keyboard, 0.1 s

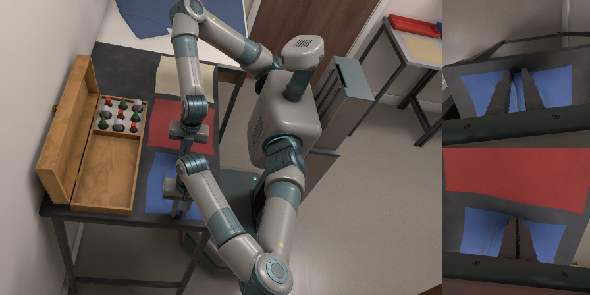R 101 1041 790, 0 100 0, 100 0 2, 3. L 104 1041 565, 0 100 1, -100 0 -3, 21. Base. Camera 1054, 18 76 63, 97 -23 0

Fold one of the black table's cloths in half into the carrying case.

R> x1 L> x4
